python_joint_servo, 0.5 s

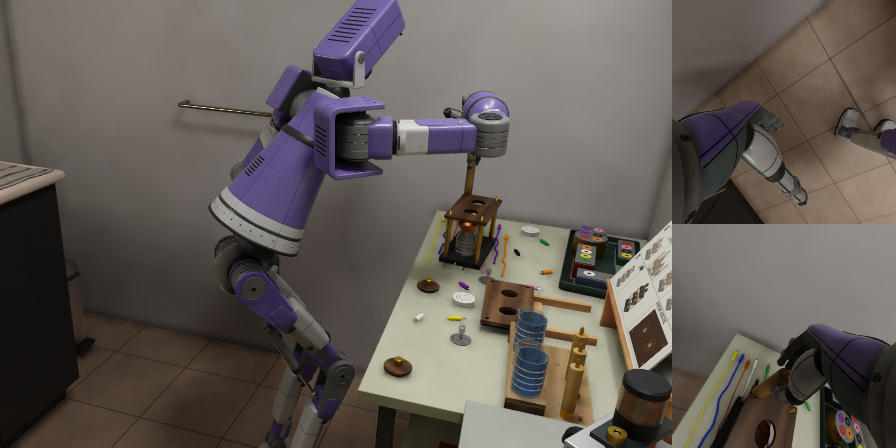R joints 121 25 -87 91 75 -62 30, 575 33 1013, 0 -1 -100, 76 65 -1, 34, tips 15 21 124, 23 70 125, 7 71 125, -10 40 64. L joints -4 24 13 63 43 -59 19, 17 366 485, -53 -61 -59, -30 -52 80, 96, tips 15 12 123, 21 -106 124, 4 -106 125, -13 -107 122. Torso joints 408. Base. Camera -554 -1482 1512, 38 85 -37, 92 -39 5
right.servo_j([2.111, 0.431, -1.522, 1.594, 1.309, -1.075, 0.527])
right.gripper.move(0.034)
right.move_thumb(0.015, 0.021, 0.124)
right.move_index(0.023, 0.070, 0.125)
right.move_middle(0.007, 0.071, 0.125)
right.move_ring(-0.010, 0.040, 0.064)
left.servo_j([-0.074, 0.412, 0.232, 1.093, 0.758, -1.025, 0.335])
left.gripper.move(0.096)
left.move_thumb(0.015, 0.012, 0.123)
left.move_index(0.021, -0.106, 0.124)
left.move_middle(0.004, -0.106, 0.125)
left.move_ring(-0.013, -0.107, 0.122)
torso.move(0.408)
base.move(0.000, 0.000, 0.000)

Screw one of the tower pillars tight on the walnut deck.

right.servo_j([1.997, 0.260, -1.297, 1.054, 1.894, -1.365, -0.915])
right.gripper.move(0.033)
right.move_thumb(0.015, 0.022, 0.124)
right.move_index(0.023, 0.070, 0.126)
right.move_middle(0.006, 0.070, 0.125)
right.move_ring(-0.010, 0.040, 0.066)
left.servo_j([-0.073, 0.412, 0.232, 1.091, 0.758, -1.024, 0.334])
